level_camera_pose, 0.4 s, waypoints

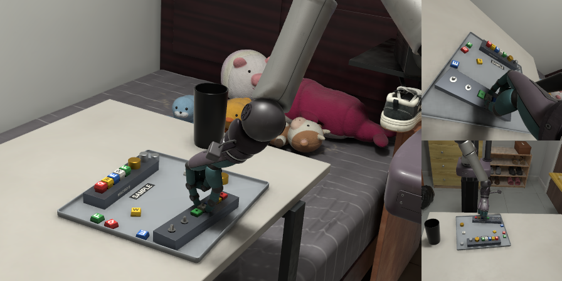R 15 631 1106, 0 100 0, -78 0 62, 6, tips 15 30 124, 16 59 126, 7 44 71, -10 41 63, -22 39 57. Base. Camera 675, 2 41 91, 100 -5 0
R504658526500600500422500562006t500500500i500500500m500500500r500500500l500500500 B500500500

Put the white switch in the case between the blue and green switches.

R504658527500600500422500562017t500492500i499509500m500500501r500500501l500500501
